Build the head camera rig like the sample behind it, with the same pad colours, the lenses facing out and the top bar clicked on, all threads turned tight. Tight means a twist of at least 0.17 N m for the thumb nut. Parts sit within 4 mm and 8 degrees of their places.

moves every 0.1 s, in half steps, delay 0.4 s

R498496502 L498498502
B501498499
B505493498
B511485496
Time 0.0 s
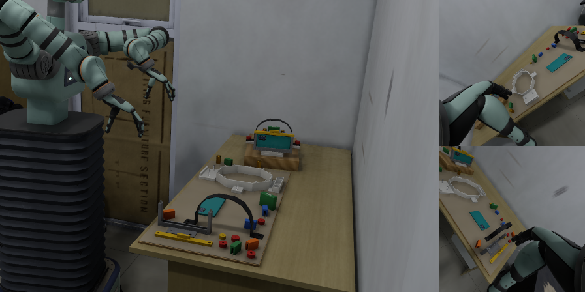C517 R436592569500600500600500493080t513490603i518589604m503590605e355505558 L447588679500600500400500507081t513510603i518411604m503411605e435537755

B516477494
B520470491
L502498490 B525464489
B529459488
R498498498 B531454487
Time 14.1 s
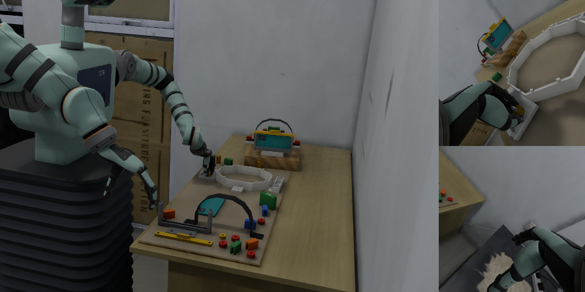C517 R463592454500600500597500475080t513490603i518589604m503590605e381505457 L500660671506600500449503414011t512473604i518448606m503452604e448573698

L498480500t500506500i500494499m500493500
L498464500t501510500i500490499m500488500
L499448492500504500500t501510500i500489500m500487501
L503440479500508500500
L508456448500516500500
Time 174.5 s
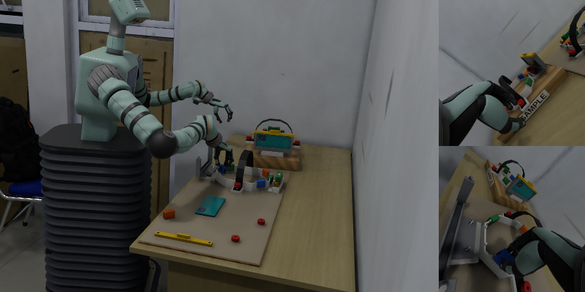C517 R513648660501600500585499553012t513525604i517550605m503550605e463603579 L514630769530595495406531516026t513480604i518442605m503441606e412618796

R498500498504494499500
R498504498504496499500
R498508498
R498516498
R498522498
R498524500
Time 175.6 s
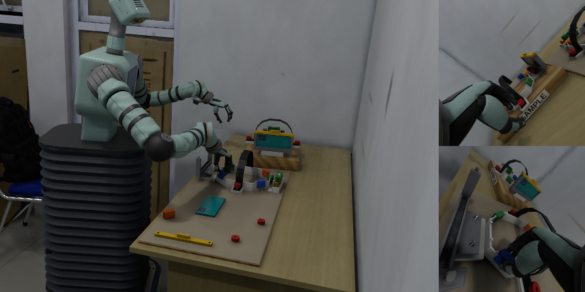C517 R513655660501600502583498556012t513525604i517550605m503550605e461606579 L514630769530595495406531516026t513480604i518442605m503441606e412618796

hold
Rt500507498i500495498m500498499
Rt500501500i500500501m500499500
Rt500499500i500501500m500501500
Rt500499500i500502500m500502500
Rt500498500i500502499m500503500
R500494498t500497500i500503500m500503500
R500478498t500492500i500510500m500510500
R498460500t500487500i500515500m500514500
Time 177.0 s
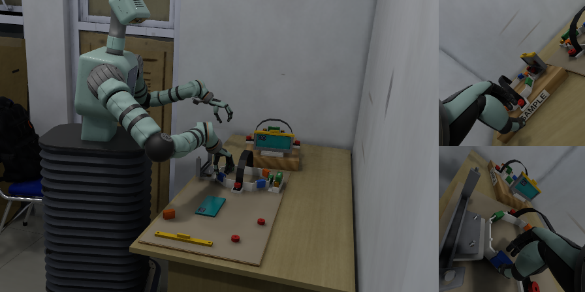C517 R513652660501600502583498556031t513516605i517560606m503560605e461605578 L514630769530595495406531516026t513480604i518442605m503441606e412618796

R507484400500514500500
R508496392500514500500
R510498391500514500500
R510498391498514502500
R508498394498514502500
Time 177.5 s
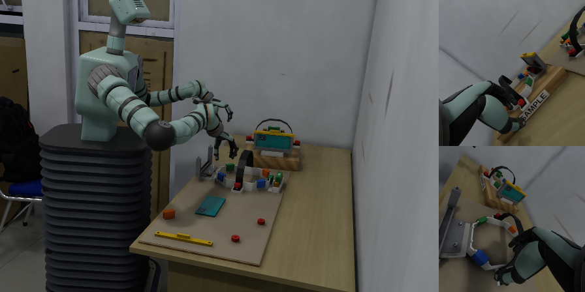C517 R514635650502600502586498551049t513509605i517570606m503570605e461593569 L514630769530595495406531516026t513480604i518442605m503441606e412618796

R508498394498514500500
R508498394498514500500
R510496391500514500500
R510496393500514500500
R508498394498514500500
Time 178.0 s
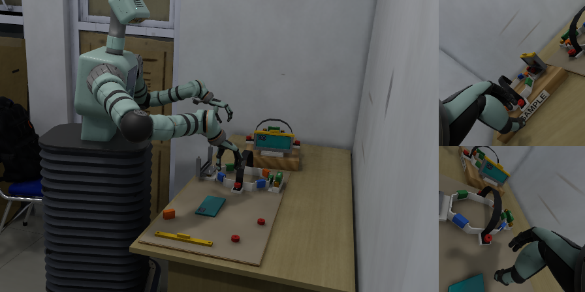C517 R517635620501600502592499539049t513509605i517570606m504570605e446582554 L514630769530595495406531516026t513480604i518442605m503441606e412618796

R508498394498514500500
R508496394498514500500
R508498394498514500500
R509508396498514500500
R508522402500514500500
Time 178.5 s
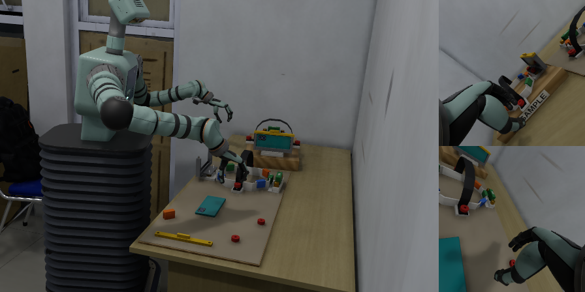C517 R520635590501600501596499526049t513509605i517570606m504570605e435572548 L514630769530595495406531516026t513480604i518442605m503441606e412617796

R506542420498514500500
R505556441498514500500
R503558455498516500500
R501550465498514498500
R499540480498510498500
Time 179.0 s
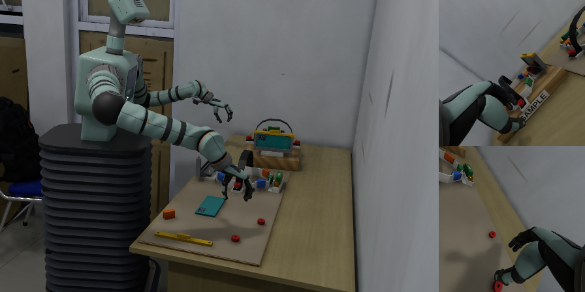C517 R522637561500600501599500514049t513509605i517570606m504570605e431570546 L514630769530595495406531516026t513480604i518442605m503441606e412618796

R499530490498506500500
R500514498
hold
hold
R498496500
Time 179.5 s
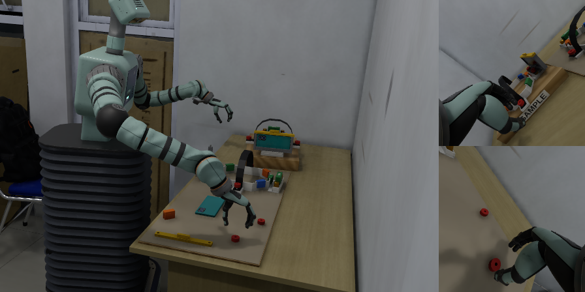C517 R523651549500600501600500502049t513509605i517570606m504570605e433579548 L514630768530595495406531516026t513480604i518442605m503441606e412618796

hold
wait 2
R498512502500502500500t500505500i500496500m500495500
R498528502
R498532502i500496500m500495500
R498526502t500504500i500495500m500495500
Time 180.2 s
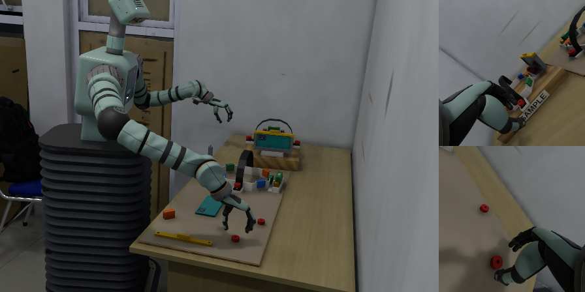C517 R524654548500600500600500500049t513509605i517570606m504570605e433581549 L514630768530595495406531516026t513480604i518442605m503441606e412618796

R498516502t500504500i500495500m500494500
R498506500t500504500i500494500m500494500
R498502500t500504500i500494500m500494500
Rt500505500i500494500m500494500
Rt500505500i500493500m500494500
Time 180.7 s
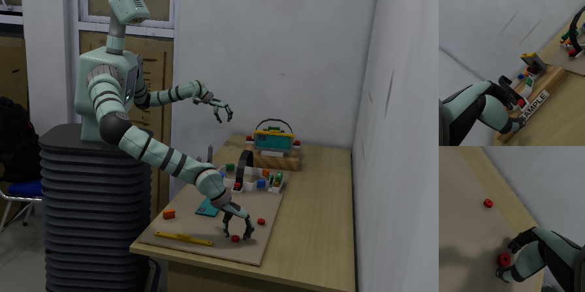C517 R524661549500600500600500499038t513513605i517565606m504564606e435585550 L514630768530595495406531516026t513480604i518442605m503441606e412618796

Rt500505500i500493500m500494500
Rt500505500i500493500m500494500
Rt500501500i500498500m500496500
Rt500506498i500496498m500499498
Rt501512497i500493497m500498498
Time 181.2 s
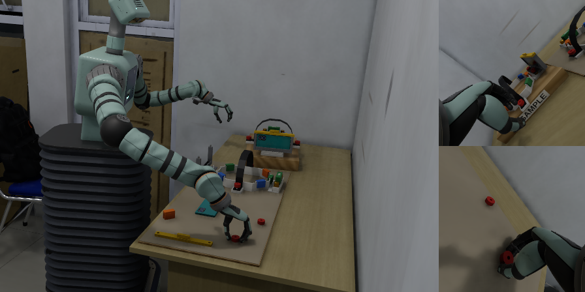C517 R524663549500600500600500499025t513519605i517557606m504555606e435586550 L514630768530595495406531516026t513480604i518442605m503441606e412617796

Rt501516496i500491497m500497498
Rt501514496
R498492502t501510498i500494498m500497499
R497480505500498500500i499493498
R495464507500492500500
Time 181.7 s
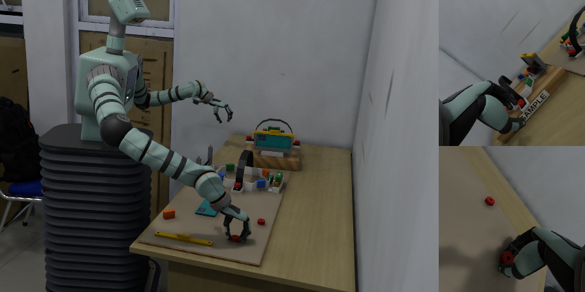C517 R524663549500600500600500499019t513520605i517552606m504551605e435586550 L514630768530595495406531516026t513480604i518442605m503441606e412618796

R495446519500484500500
R493436535500476500500
R487446561500474500500
R482464584502472500500t501512497i500492497m500496498
R480480598502472500500t501513496i500491497
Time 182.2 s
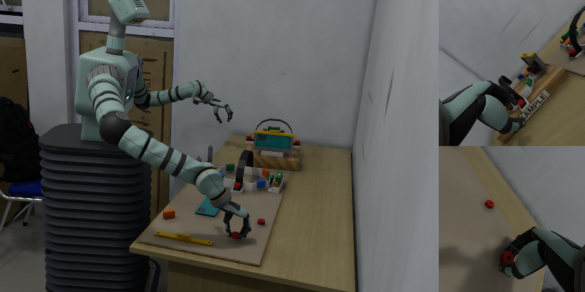C517 R523659549500600500600500502018t513521605i518553606m504552605e434584549 L514630768530595495406531516026t513480604i518442605m503441606e412618796

R479492604500472500500t501514496m500495498
R479496606500472500500
R478498607502472500500t501513497
R477498605502472502500
R479498602500472502500
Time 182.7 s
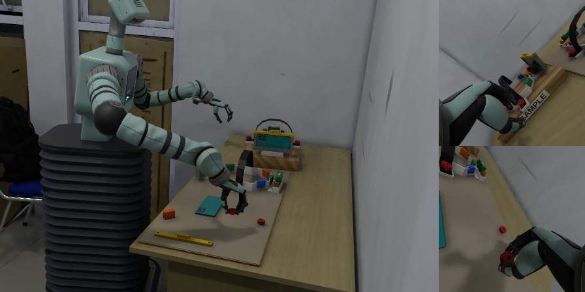C517 R520648567500600500597500526018t513522605i518552605m503552605e431576547 L514630769530595495406531516026t513480604i518442605m503441606e412618796

R479496604500472500500
R479496604502472500500
R479496604502472500500
R479498602502474500500
R479498602500474500500t501512497i499492498m500496499
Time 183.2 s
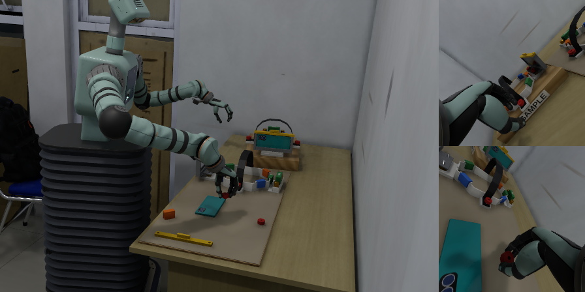C517 R515648593500600500588500548017t513522604i518552605m503552605e435580549 L514630769530595495406531516026t513480604i518442605m503441606e412618796

R479498602500472500500t501510498i499494498m500497499
R479496602502472500500
R477496603502472500500
R477498603500472500500
R479496600500472500500
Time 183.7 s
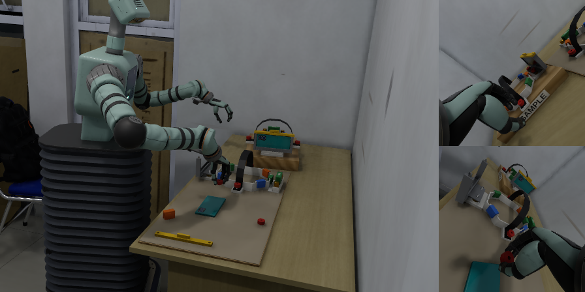C517 R510648622500600500572500569017t513522604i518552605m503552605e444589555 L514630769530595495406531516026t513480604i518442605m503441606e412618796

R482496594500474502500
R482498584502474502500
R484498569502472500500
R486498557502474500500
R491508536500484500500
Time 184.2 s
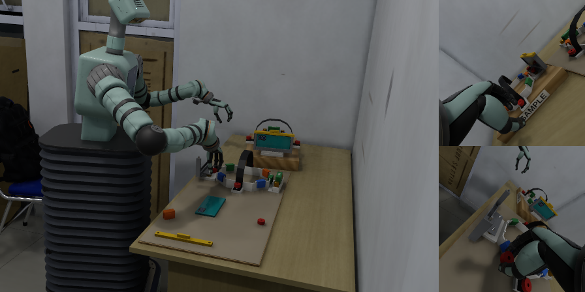C517 R504648650500600499552500586018t513521605i517552605m503552605e457597569 L514630769530595495406531516026t513480604i518442605m503441606e412617796

R494516517500494500500
R497512507
R498502500
hold
hold
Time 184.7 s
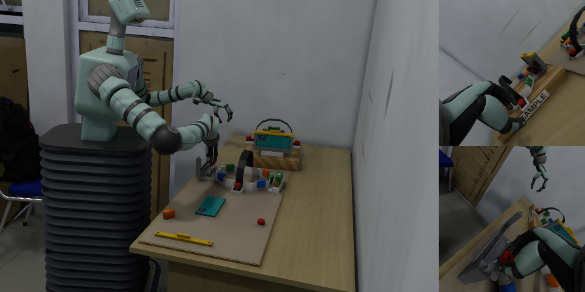C517 R501649671500600500529501596018t513521605i517552605m503552605e466601581 L514630769530595495406531516026t513480604i518442605m503441606e412617796

hold
R497498496500498500500
R495500493
R497502494
R497502496
R498504498
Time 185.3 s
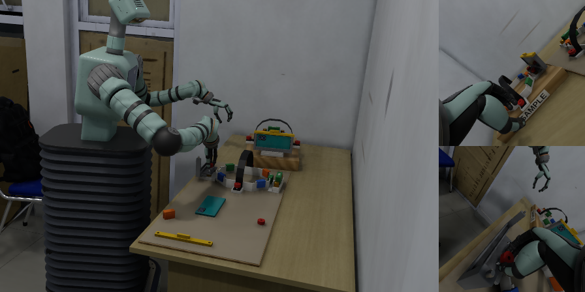C517 R500651671500600500528500596018t513521605i517552605m503552605e466602582 L514630769530595495406531516026t513480604i518442605m503441606e412617796

R498506498
R498508500
R498510500
R498508498
R498504498
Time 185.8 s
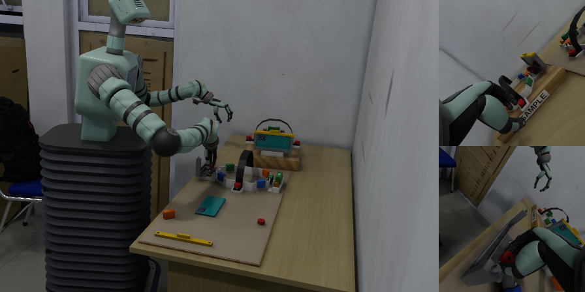C517 R500652671499600500527500596018t513521605i517552605m503552605e466602582 L514630769530595495406531516026t513480604i518442605m503441606e412617796

Rt500509498
hold
hold
hold
R500498498
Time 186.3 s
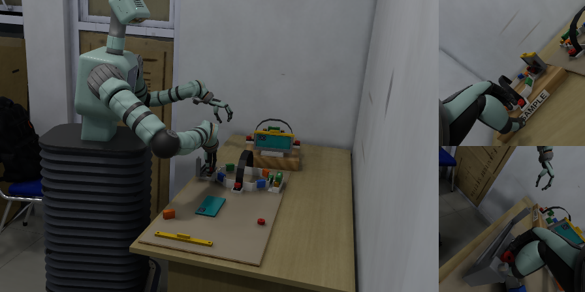C517 R500655671499600500527500596018t513522605i517552605m503552605e465604582 L514630769530595495406531516026t513480604i518442605m503441606e412617796

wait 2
Rt500505499i500497499m500498499
Rt499500500i500499500m500499500
Rt500499500i500501500m500501500
Rt500498500i500502500m500502500
Rt500498500i500502500m500503500
R497494496t500497500i500503500m500503500
R499478496t500493500i500509500m500510500
R501462492500504500500t500488500i500514500m500515500
R509448476500516500500t500491500
R518442459500528500500t500495500
R529452435500532500500
R540470413500532500500
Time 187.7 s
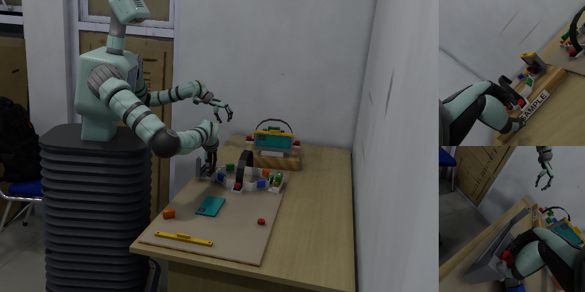C517 R500653670500600500527500596028t513517605i518558606m503557605e465603582 L514630769530595495406531516026t513480604i518442605m503441606e412618796

R544484404500532500500
R546494402500532500500
R546498402500532500500
R546498402500532498500
R546498402498532498500
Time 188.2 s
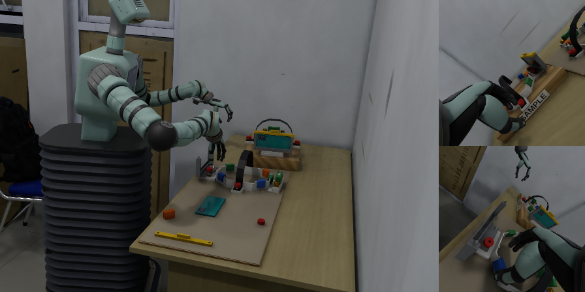C517 R507641657499600500549500587049t513508605i518569606m503570605e462594571 L514630769530595495406531516026t513480604i518442605m503441606e412617796

R546498402498532500500
R546498402500532500500
R546496402500532498500
R544498404500532498500
R544498404498534498500
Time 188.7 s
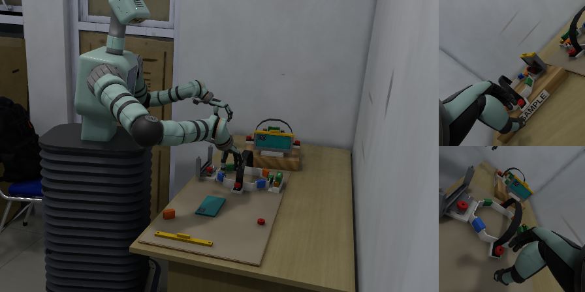C517 R519641632500600500571500570049t513508605i518569606m503570605e453588561 L514630769530595495406531516026t513480604i518442605m503441606e412618796

R544496404498532498500
R545500406498532498500
R540514415500532498500
R534530428500532498500
R527540447498532498500
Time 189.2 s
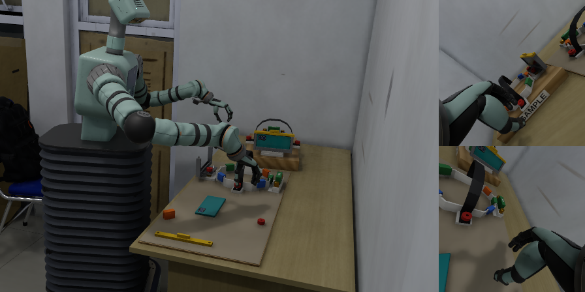C517 R533641603500600500591500542049t513508605i518569606m503570605e449584557 L514630769530595495406531516026t513480604i518442605m503441606e412617796

R517544465498532500500
R509538480498524500500
R505530491498514498500
R500516498500506498500 L498496500
hold
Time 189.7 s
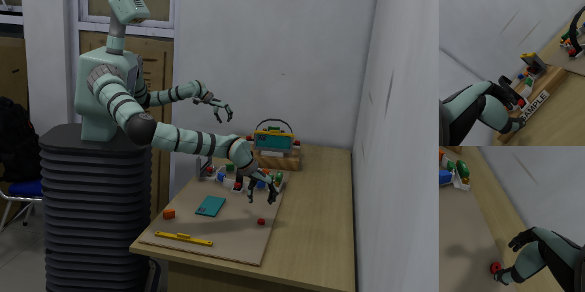C517 R544647581500600500599500513049t513508605i518569606m503570605e451587559 L514630768530595495406531516026t513480604i518442605m503441606e412618796

hold
hold
hold
hold
hold
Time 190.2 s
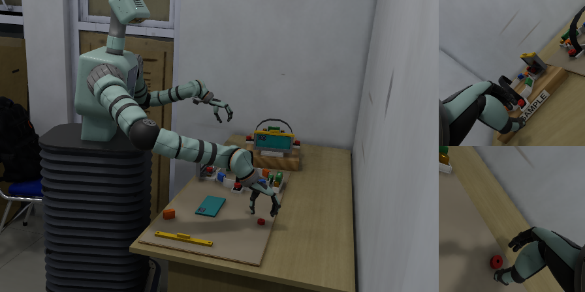C517 R545655578500600500600500501049t513508605i518569606m503570605e452591561 L514630769530595495406531516026t513480604i518442605m503441606e412617796

R498496502
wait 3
R498512502500502500500t500504500i500496500m500495500
R498528502
R498530500t500504500i500495500m500495500
R498524502t500504500i500495500m500495500
R498514500t500504500i500494500m500494500
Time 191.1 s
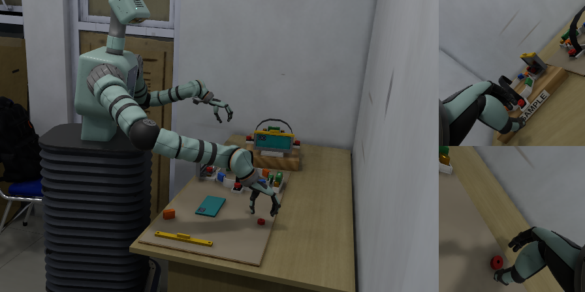C517 R545654579500600500600500501049t513508605i518569606m503570605e453591561 L514630769530595495406531516026t513480604i518442605m503441606e412617796

R498508500t500504500i500494500m500494500
Rt500505500i500494500m500494500
Rt500505500i500494500m500494500
Rt500505500i500494500m500494500
Rt499506500i500493500m500494500
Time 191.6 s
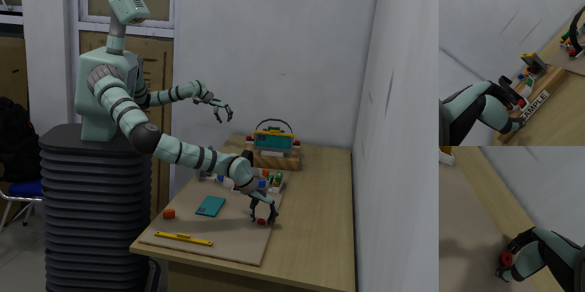C517 R545662579500600500600500500037t513513605i518563606m503563606e453595564 L514630769530595495406531516026t513480604i518442605m503441606e412617796

Rt499506500i500493500m500494500
Rt500501499i500497499m500494499
Rt501506498i500496498m500498498
Rt501512497i500494498m501498498
Rt501517496i500493498
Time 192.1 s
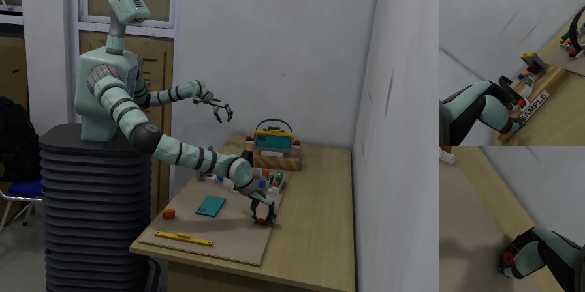C517 R545663579500600500600500500020t513520605i518554606m503553606e453595564 L514630769530595495406531516026t513480604i518442605m503441606e412617796

Rt501515497m501497499
R498494500i499491497m500495498
R497480505m500494498
R496464511500498500500
R489452524500492500500
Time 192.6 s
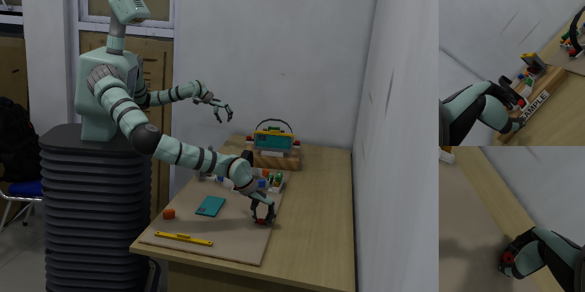C517 R545663579500600500600500500017t513522605i518551606m504552605e453595564 L514630769530595495406531516026t513480604i518442605m503441606e412617796

R483442537500486500500
R477430552500482500500
R475424560500482500500
R472428569500484500500
R469436577500484502500
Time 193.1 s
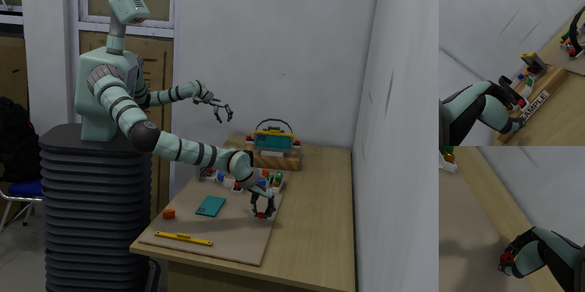C517 R545658581500600500600500501017t513522605i518551606m503552605e452592562 L514630769530595495406531516026t513480604i518442605m503441606e412617796

R464454586500484502500
R462476595502482502500e515494508
R462488597502482500500
R460496597500484500500
R460496597500484502500
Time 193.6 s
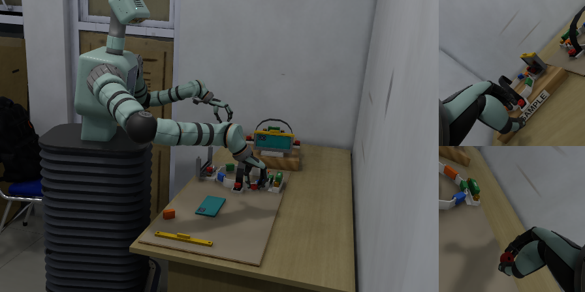C517 R538638599501600499598500518017t513522605i518551606m503552605e451584558 L514630769530595495406531516026t513480604i518442605m503441606e412617796

R460498597502484502500
R462498597502482500500
R462498597500482500500
R462496597500484500500
R460496597500484500500
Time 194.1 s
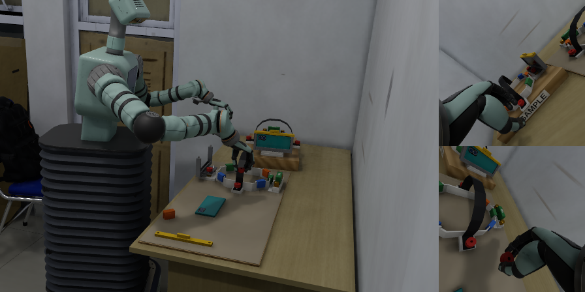C517 R528635625500600499594500533017t513522605i518551606m503552605e456586562 L514630769530595495406531516026t513480604i518442605m503441606e412618796

R460498597502484500500
R462498597502484500500
R462502595500482502500
R463510590500482502500
R467526578502484500500
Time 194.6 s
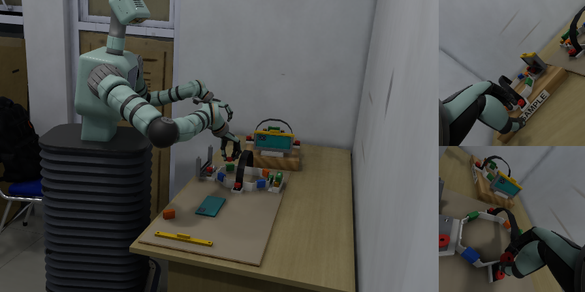C517 R517635652500600499588500548017t513522605i518551606m503552605e465592573 L514630769530595495406531516026t513480604i518442605m503441606e412618796

R473542561502484500500
R479546546500484500500
R485542533500484500500
R491536518502490500500
R495528505
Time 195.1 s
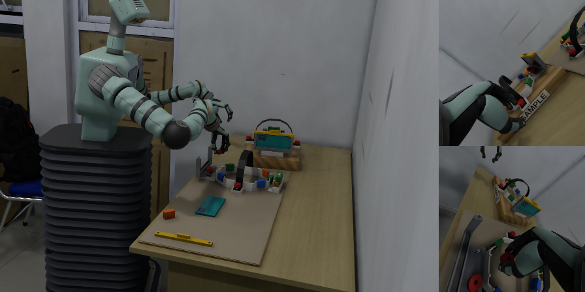C517 R508639677500600499579500561017t513522605i518551606m503552605e473599590 L514630769530595495406531516026t513480604i518442605m503441606e412618796

R496514501
hold
hold
hold
hold
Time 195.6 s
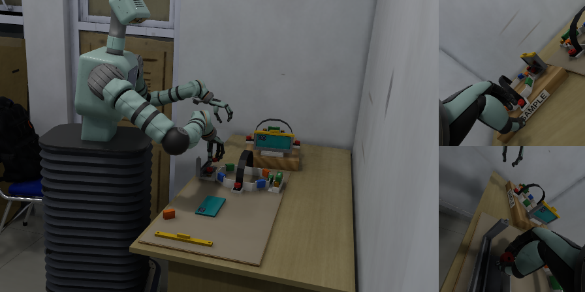C517 R504650685500600500572500569017t513522605i518551606m503552605e471606596 L514630769530595495406531516026t513480604i518442605m503441606e412618796

hold
hold
R499496496
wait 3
R498498498500498500500
R496500499
R495504497500498500500
R498508498
